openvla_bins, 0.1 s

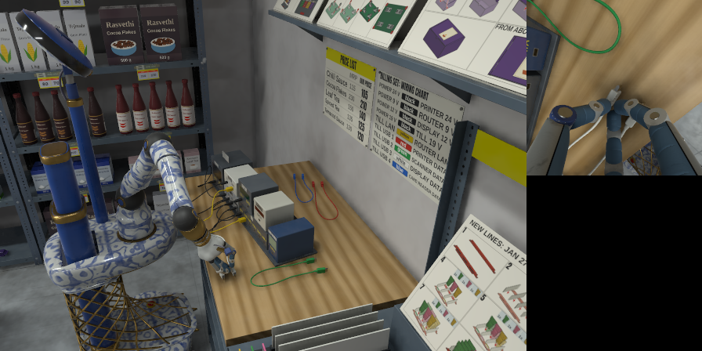R -119 303 1384, 45 69 56, -81 58 -6, 4, tips 0 -13 146, 7 4 147, -7 4 147. Base. Camera 1790, -2 -89 -46

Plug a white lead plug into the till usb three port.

130 129 129 128 128 128 5 128 128 128 128 128 128 128 128 128 128 128 128
